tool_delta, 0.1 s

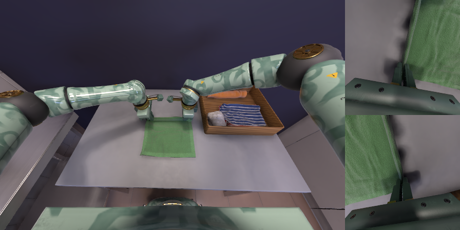R 68 501 372, -3 99 12, 0 -12 99, 4. L -113 500 373, 17 98 12, 0 13 -99, 6. Base. Head 0 52. Camera 1338, 0 79 61, 100 0 0

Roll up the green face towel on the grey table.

R499490499481500499497 L499510499518500504501 B500500500 E501500
